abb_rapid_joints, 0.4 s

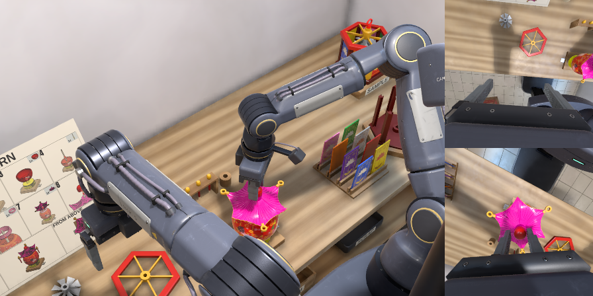R joints 5 44 54 101 -51 76 -141, 405 -22 201, -1 -1 -100, -50 87 -1, 34. L joints -17 1 -20 95 -20 83 -1, 377 321 341, 0 0 -100, 0 -100 0, 110. Torso joints 531. Base. Camera -161 541 1160, 53 -44 -72, -64 -77 -1
T_ROB_R: MoveAbsJ [4.8,44.5,53.7,101.0,-50.6,76.2,-141.0], vmax, fine, tool0;
T_ROB_R: g_MoveTo 33.8;
T_ROB_L: MoveAbsJ [-17.2,0.9,-20.3,95.0,-19.9,83.5,-0.9], vmax, fine, tool0;
T_ROB_L: g_MoveTo 110.0;
Set_torso [531.2];
Set_base [0.0,0.0,0.0];

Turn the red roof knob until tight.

T_ROB_R: MoveAbsJ [5.4,45.3,54.9,100.8,-51.4,77.1,-148.5], vmax, fine, tool0;
T_ROB_R: g_MoveTo 13.8;
